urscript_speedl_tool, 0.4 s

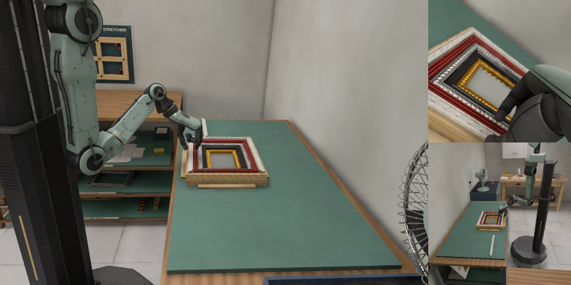R -76 515 1137, 6 100 0, 100 -6 3, 11, tips 20 35 148, 21 78 150, 8 52 89, -13 48 79. Base. Camera 614, 1 40 92, 100 -4 0

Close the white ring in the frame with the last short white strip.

speedl(in_tool([0.045, 0.007, -0.007, 0.00, 0.00, 0.00]), a=5)
rq_move(229)
set_thumb([0.000, 0.000, 0.000])
set_index([0.000, 0.000, 0.000])
set_middle([0.000, 0.000, 0.000])
set_ring([0.000, 0.000, 0.000])
set_base([0.000, 0.000, 0.000])
